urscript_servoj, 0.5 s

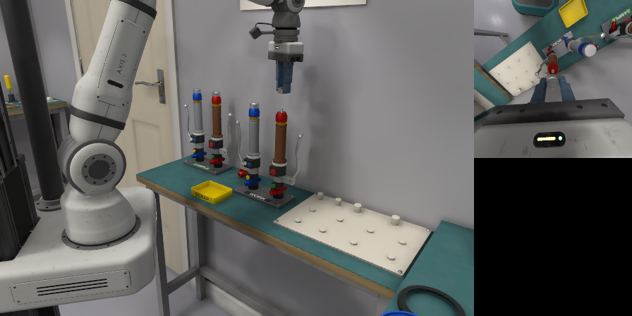R joints -24 18 85 0 77 -167, 541 212 343, -1 0 -100, -19 98 0, 27. Torso joints 419. Camera 223 -719 499, 18 92 -35, 98 -20 0
servoj([-0.4130, 0.3087, 1.4889, 0.0062, 1.3480, -2.9182])
rq_move(193)
set_torso([0.419])

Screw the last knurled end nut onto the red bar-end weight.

servoj([-0.4132, 0.3186, 1.5611, 0.0065, 1.2661, -2.9183])
rq_move(216)
